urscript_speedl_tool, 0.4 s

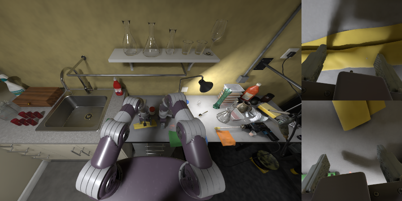R 103 848 473, 0 100 -3, -1 3 100, 91. L -51 867 484, 0 100 0, 99 0 -13, 92. Base. Head 0 48. Camera 1698, 0 74 67, 100 0 0

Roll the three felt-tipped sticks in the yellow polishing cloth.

speedl(in_tool([0.000, 0.000, 0.000, 0.00, 0.00, 0.00]), a=5) # right
rq_move(7) # right
speedl(in_tool([0.000, 0.001, 0.001, 0.00, 0.00, 0.00]), a=5) # left
rq_move(6) # left
set_base([0.000, 0.000, 0.000])
set_head([0.00, 0.00])
